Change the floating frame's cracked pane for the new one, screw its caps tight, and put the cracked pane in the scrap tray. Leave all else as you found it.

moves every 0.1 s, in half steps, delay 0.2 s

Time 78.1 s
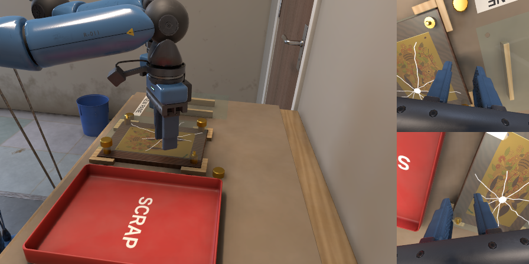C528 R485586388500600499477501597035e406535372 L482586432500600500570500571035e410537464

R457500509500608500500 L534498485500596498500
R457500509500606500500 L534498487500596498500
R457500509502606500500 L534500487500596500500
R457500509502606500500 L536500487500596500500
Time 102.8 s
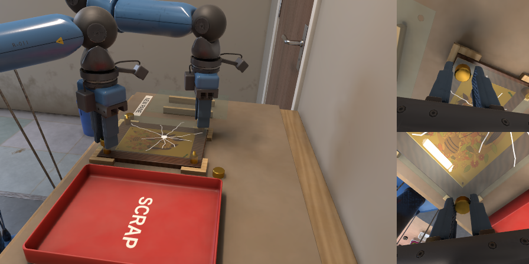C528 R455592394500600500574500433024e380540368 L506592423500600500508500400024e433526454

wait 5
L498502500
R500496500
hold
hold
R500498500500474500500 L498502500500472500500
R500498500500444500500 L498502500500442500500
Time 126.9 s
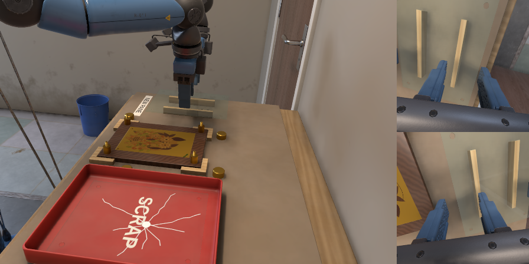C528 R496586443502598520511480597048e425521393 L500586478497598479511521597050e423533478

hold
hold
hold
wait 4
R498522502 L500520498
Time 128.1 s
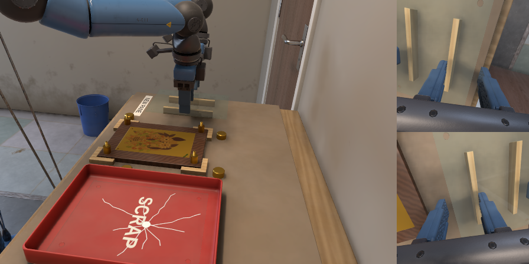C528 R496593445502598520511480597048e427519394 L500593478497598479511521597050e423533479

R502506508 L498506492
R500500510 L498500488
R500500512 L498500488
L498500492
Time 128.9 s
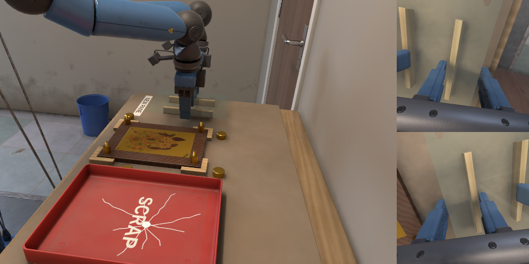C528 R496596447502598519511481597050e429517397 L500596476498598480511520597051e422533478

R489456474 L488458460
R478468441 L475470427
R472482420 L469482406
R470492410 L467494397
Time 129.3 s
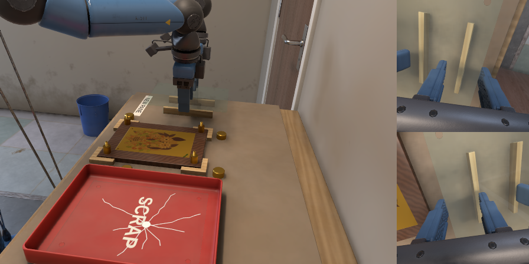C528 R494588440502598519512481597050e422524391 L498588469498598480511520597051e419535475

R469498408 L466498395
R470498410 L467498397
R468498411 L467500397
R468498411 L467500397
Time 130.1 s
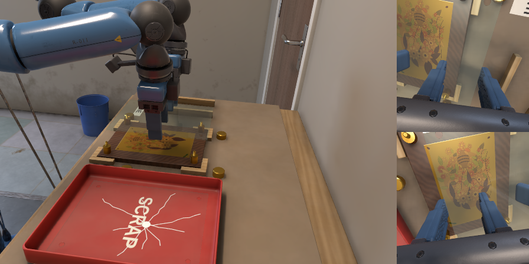C528 R480587399502598519511480597050e401536371 L484587428498598481511519598051e411537466

R496508491 L493510477
R499502504
hold
hold
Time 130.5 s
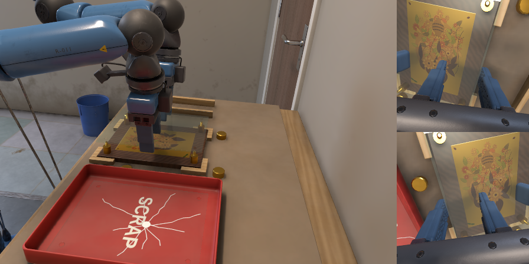C528 R479590394502598519511481597050e399537370 L483590423498598481511519597051e410537465

hold
R501500506 L500502492
R501504506 L500504492
R502506508 L501504494
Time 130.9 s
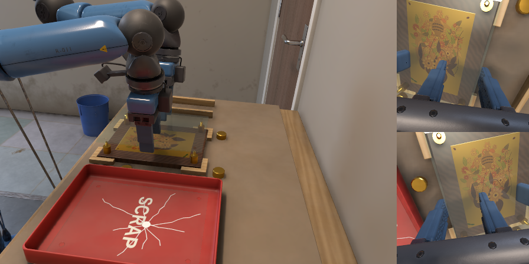C528 R479590394502598519512481597050e399537370 L483590423498598481511520597051e410537465

R500504508 L499504494
R499504506 L498504492
R499504506 L498504492
R501502506
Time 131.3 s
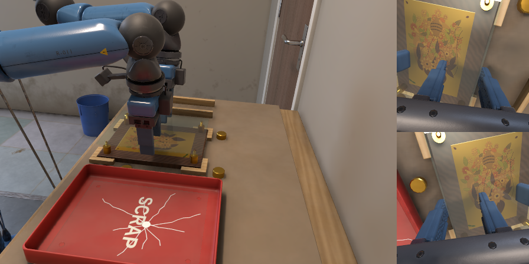C528 R479591394502598519512481597050e399537370 L483591423497598481511520597051e410537465

hold
hold
R502500508 L499502494
R500504508 L499506494
R499506506 L498506492
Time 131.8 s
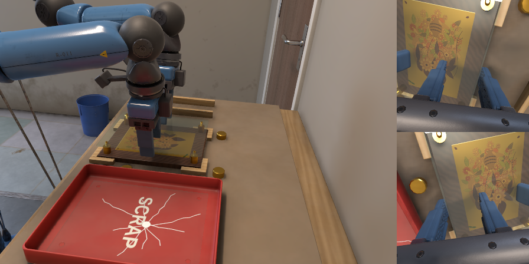C528 R479592394502598519512481597050e399537370 L483592423497598481511520597051e410537465

R501506506 L498506492
R500504502 L500504498
R500500498 L500500502
R498498492 L502500508
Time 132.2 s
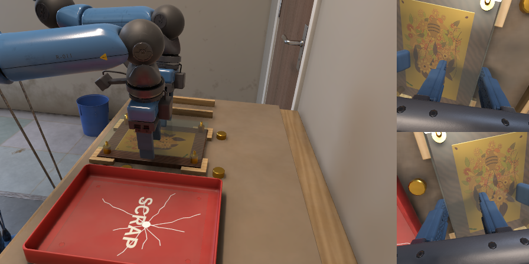C528 R479594394502598519511481597050e399537370 L483594423497598480511520597051e410537465

R498498488 L502498512
R498500490 L502498510
R499500496
hold
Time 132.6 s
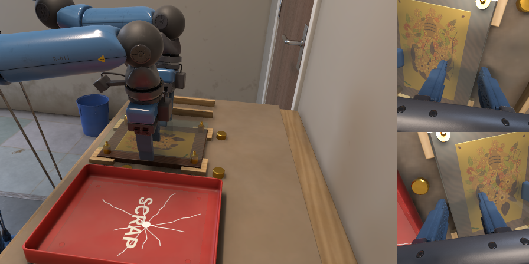C528 R479594392502598520511480597048e398537369 L483594425497598479511521597050e410537465

hold
R497476496498488500500 L504476499
R493454493496472501496 L514456497502500500495
R485464485492440500500 L548464494508500498500
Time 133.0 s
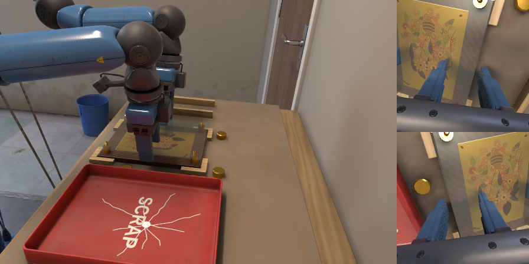C528 R478592391502598520508480598048e398537369 L483592425497598479511521597050e410537465

R474486475489408498492 L582484492514500499490
R474496471487394496500 L600496490518500498500
R476500470488392492497 L604500489518502496486
R478502472490394490500 L598498488516502497500
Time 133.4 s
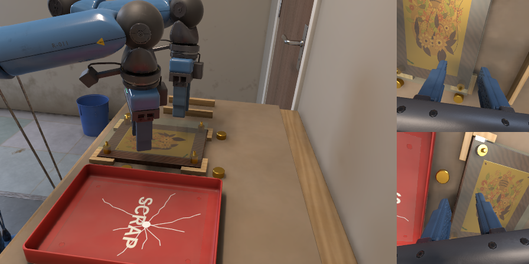C528 R473587386494599509440489579037e399537369 L502587423499600490512510599035e426531459

R478502474492398489500 L584498491514500497500
R480510480494414491500 L558508494510500498500
R485518485496436493500 L532518498506500499500
R494514493499466494500 L512514500
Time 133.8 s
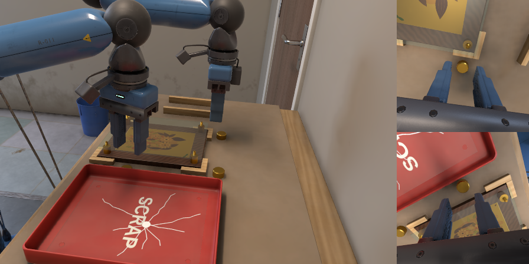C528 R469588381497600501404497527037e392538369 L517588421499600499512501599036e444517451

R498504498500490498497
hold
hold
R500500500
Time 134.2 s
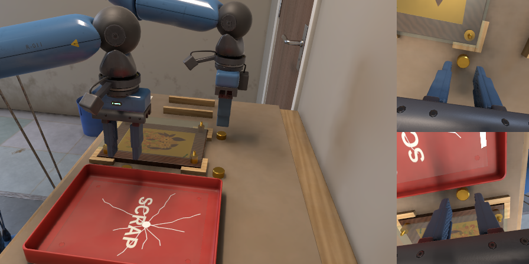C528 R468590380500600500401500512034e390539368 L519590421500600500512500599036e446515450

L500500500
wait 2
R500522500 L498522500
R500544500 L498546500
R500548500 L500548500
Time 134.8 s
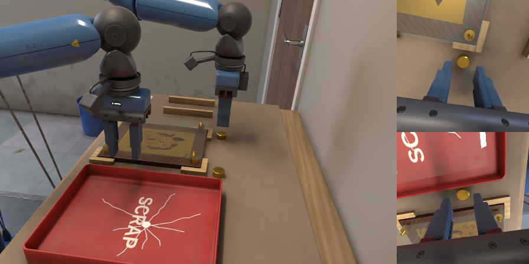C528 R468590380500600500401500512034e390539368 L519590421500600500512500599036e447515450

R500540500500500500481 L502538500500500498479
R500522500 L500522500
R500506500 L498508500
hold
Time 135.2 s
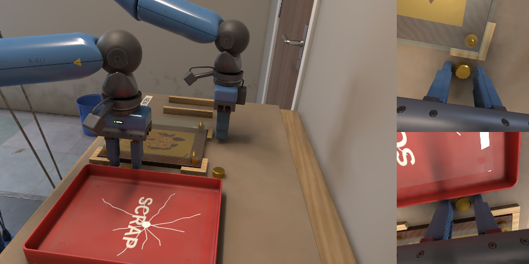C528 R468600380499600500401499512034e390539368 L519600421500600500512500599036e450512449

hold
hold
hold
hold
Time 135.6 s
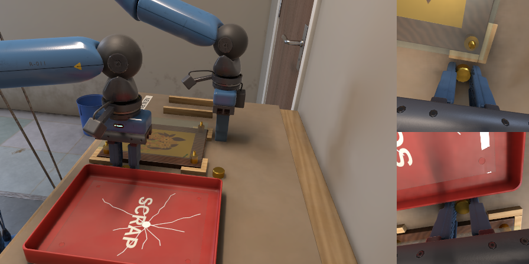C528 R468600380500600500401500512024e390539368 L519600421500600500512500599024e450512449

hold
R498484500 L500476500
R498468500 L500452500500496500500
R500454500 L494444501500482500500
R498448500500496500500 L492446502500464500500
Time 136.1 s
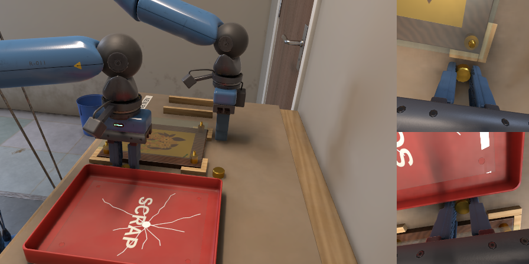C528 R468598380500600500401500512024e389539368 L519597421500600500512500599024e447514450

R493458507500478500500 L488466502500444502500
R487474515500456500500 L486488501500426502500
R483488518500444500500 L486498501500420500500
R484496520500442500500 L484500503500418500500
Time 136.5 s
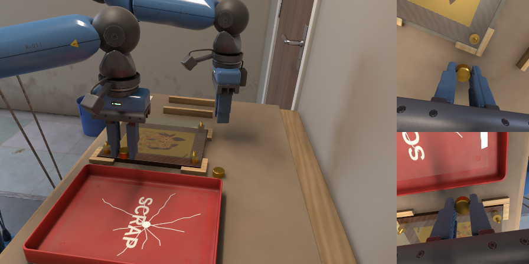C528 R467589381500600500400500500024e389539368 L517588422500600500478500598024e443518451

R482498520500442500500 L482500504500418500500
R482498520500440500500 L484498501500418500500
R481500518500440500500 L484498501500418500500
R481500518500440500500 L484498501500418500500
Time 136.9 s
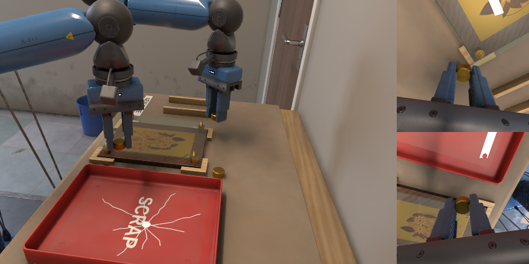C528 R464588385500600500410500456024e386539368 L514588422500600500424500566024e440521452

R484500520502440500500 L484502501500418500500
R484500520502440502500 L486500501500420500500
R482500520500440500500 L484498503500420500500
R483500518500442500500 L484500503500418500500
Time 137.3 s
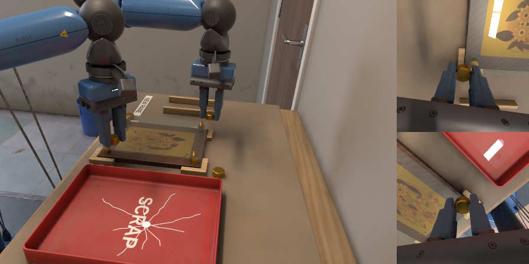C528 R460588389500600500440500420024e383540368 L510588422500600500400500508024e436524453

R485498517500448500500 L486500501500418500500
R487498515500456500500 L486500501500424500500
R491500508500474500500 L490500502500452500500
hold
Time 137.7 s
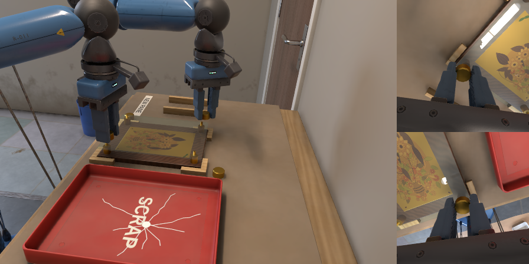C528 R456588393500600500478500402024e381540368 L507588423500600500414500448024e433526454

L500498500
hold
R500500500 L500500500
R500508500 L500508500
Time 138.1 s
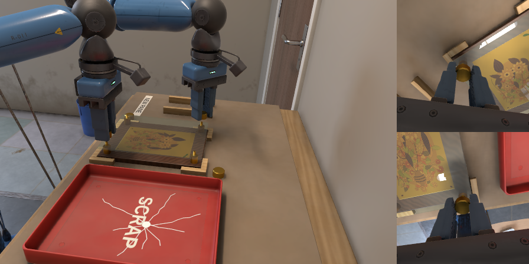C528 R455588394500600500486500401024e381540368 L506588423500600500422500437024e433526454

R500514500 L500514500
R500514500 L500514500
R500510500 L500510500
R500508500 L500506500
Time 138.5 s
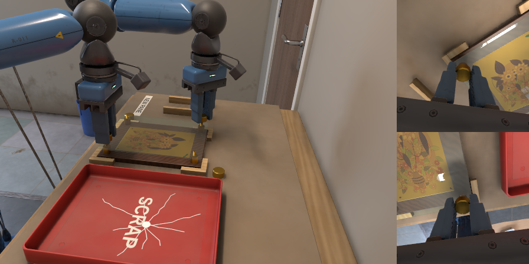C528 R456590394500600500485500401024e381540368 L506590423500600500422500437024e433526454

R500506500 L500506500
R500504500 L500504500
hold
hold
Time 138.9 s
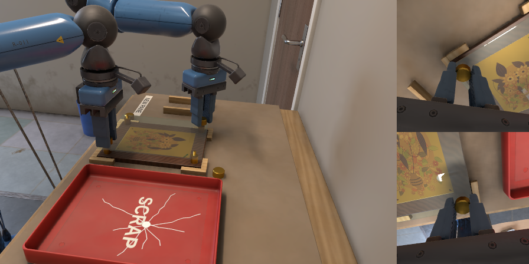C528 R456592394500600500485500401023e380540368 L506592423500600500422500437024e433526454

R500500500500526500500 L500500500500526500500
R500500500500556500500 L500500500500556500500
R500500500500582500500 L500500500500582500500
R500500498500600500500 L500500500500600500500
R498500498500606500500 L498500500500606500500
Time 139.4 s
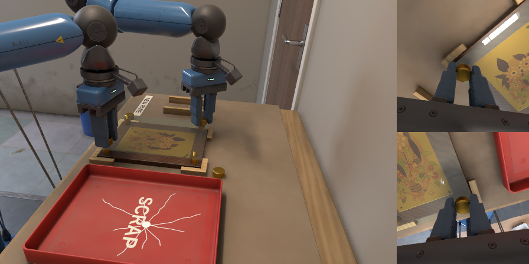C528 R456592394500600500457500410023e380540368 L506592423500600500407500462024e433526454

R498500498500608500500 L498500500500608500500
R498500500500608500500 L498500500500608500500
R498500500500608500500 L498500500500608500500
R498500500500610500500 L498500500500608500500
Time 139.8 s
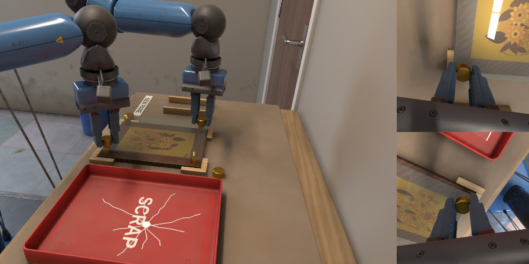C528 R456592394500600500405500469023e380540368 L506592423500600500409500542023e433526454

R498500500500610500500 L498500500500608500500
R498500500500608500500 L498500500500608500500
R498500500500608500500 L498500500500608500500
R498500500500608500500 L498500500500608500500
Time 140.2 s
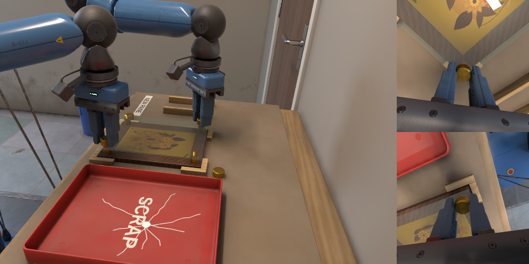C528 R455592394500600500414500550023e380540368 L506592423500600500470500595023e433526454

R498500500500608500500 L498500500500610500500
R498500500500608500500 L498500500500610500500
R498500500500608500500 L498500500500608500500
R498500500500608500500 L498500500500608500500
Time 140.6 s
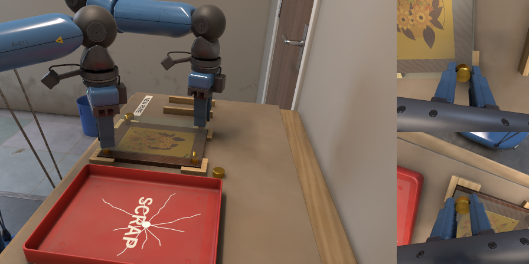C528 R455592394500600500479500598023e380540368 L506592423500600500551500586023e433526454

R498500500500608500500 L498500500500608500500
R500500500500608500500 L498500502500608500500
R500500500500608500500 L498500502500608500500
R500500500500608500500 L500500502500608500500
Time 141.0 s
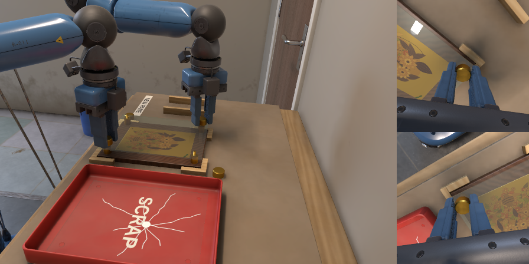C528 R455592394500600500558500581023e380540368 L506592423500600500598500520023e433526454

R500500500500608500500 L500500500500608500500
R500500500500608500500 L500500500500608500500
R500500500500608500500 L500500500500608500500
R500500500500608500500 L500500500500608500500
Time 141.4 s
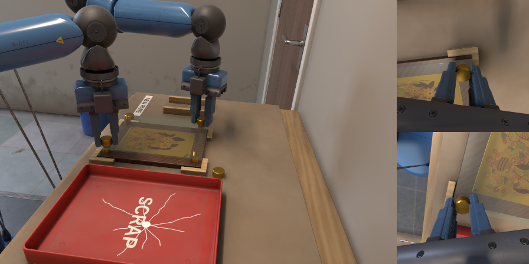C528 R455592394500600500599500511023e380540368 L506592423500600500581500441023e433526454

R500500500500602500510 L500500500500602500510
R500500500500570500508 L500500500500570500508
R500500500500534500500 L500500500500534500500
R500500500500512500500
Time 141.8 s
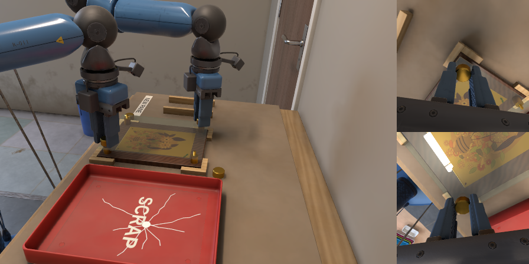C528 R456592394500600500579500439023e380540368 L506592423500600500516500401024e433526454

L500500500500502500500
hold
R500500500500500500500
L500498500
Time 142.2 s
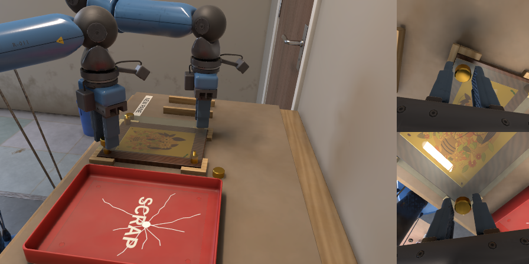C528 R456592394500600500573500431031e380540368 L506592423500600500507500400031e433526454

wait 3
R500498500500474500500 L500500500500474500500
R498498500500442500500 L500500500500442500500
R498500500500418500500 L500500500500418500500
R500500500500402500500 L500498500500402500500
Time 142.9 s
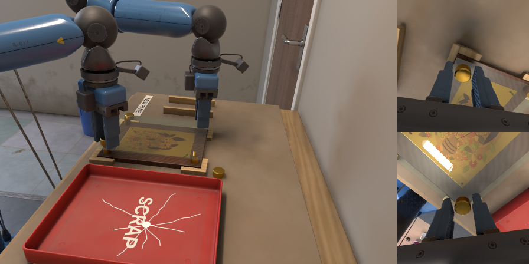C528 R456592394500600500582500443031e380540368 L506592423500600500522500402031e433526454

R500500500500394500500 L498498500502394500500
R500500500500392500500 L498500500502392500500
R500500500500390500500 L500500500500392500500
R500498500500392500500 L500500500500392500500
